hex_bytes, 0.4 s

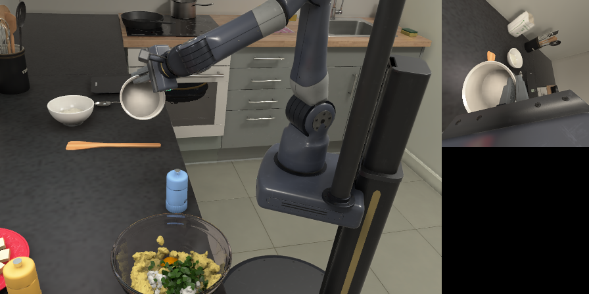R -192 417 1050, -71 49 51, -28 -86 43, 7. Camera 691, 4 51 86, 100 -8 0

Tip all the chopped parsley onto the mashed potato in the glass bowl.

596A1EB629FE84FA4AFFF
